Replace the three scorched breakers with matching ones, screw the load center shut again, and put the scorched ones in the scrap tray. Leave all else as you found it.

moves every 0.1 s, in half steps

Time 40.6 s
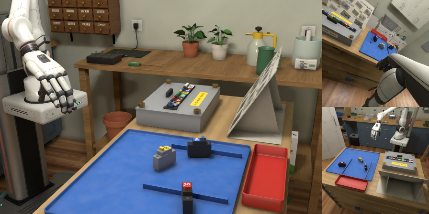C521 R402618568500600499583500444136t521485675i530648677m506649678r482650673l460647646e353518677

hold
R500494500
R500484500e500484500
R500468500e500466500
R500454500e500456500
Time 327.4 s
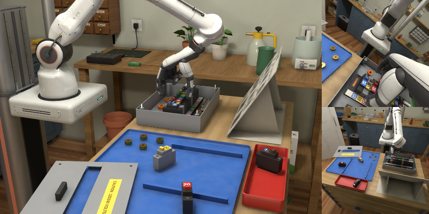C521 R512621598500600499406500534062t521510677i521623678m509562605r486557594l469556584e452513603

hold
hold
R499518498
R499538498500498500500
R497548500
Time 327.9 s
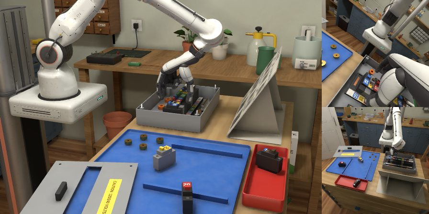C521 R512627598500600499406500534062t521510677i521623678m509562605r486557594l469556584e453515603

R497546500t500502500i500497500
R494538500502500499500t500503500l501500500
R496524498t501514500i501486500m500500497r500501497l501500498
R497510500t500501500i500499500m500500501r499500500l501500500
Rt500513499i500488499m500500498r500500498l500500499
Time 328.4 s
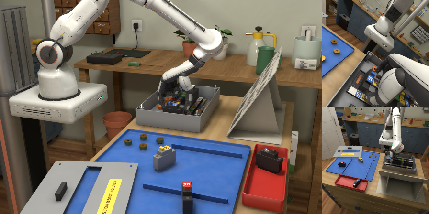C521 R512635598500600500406500534049t522518677i522614678m509562603r486557592l470556583e456518602

Rt499495500i499505500m500500502r500500502l500500502
Rt499500500i500498500l500500501
Rt500505500i500493500m500500501r500500501
Rt501521498i502478498m500500496r500501496l501500497
Rt502532495i503468495r500500496
Rt502534494i503467493m500500495r500500496l501501496
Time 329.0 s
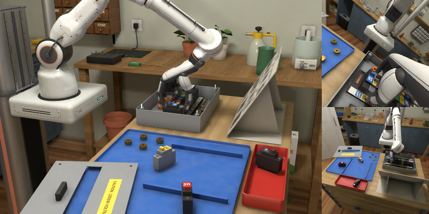C521 R512634599500600500406500534046t521520677i521612678m509562603r486558592l470556583e456518602

Rt503535493i504465492m500500496r500500496l501501496
Rm500500496r500500496
Ri504465492m500500496r500501496l501501497
Rt502535493m500500496r500501496l500501497
Rm500500496r500501496l500501497
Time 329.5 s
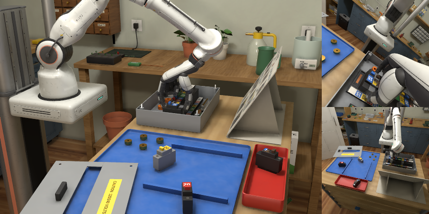C521 R512635599500600500406500534045t521521677i522611678m509562595r486558585l470557577e456518602

R499494498m500500496r499501496l500501497
R499490498m500500496r499501497l500501497
R499484498
R497476500m500501497r500502498l500501498
R497468500
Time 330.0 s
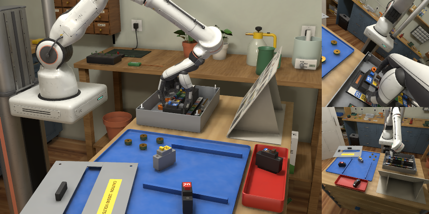C521 R512632598500600500406500534045t521521677i521611678m509563590r486559581l469559573e455517602

R497456500
R499442498
R497436500
R497436500
R497448500
